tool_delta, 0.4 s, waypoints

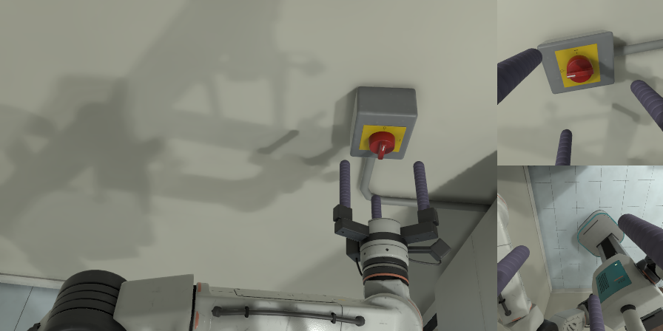R 65 487 -30, 0 100 0, 61 0 -80, 116. L 165 654 412, 12 5 99, 5 100 -5, 116. Camera 1973, -7 82 57, 100 8 0

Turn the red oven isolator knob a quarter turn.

R500500500500500500500 L500498508505500506500
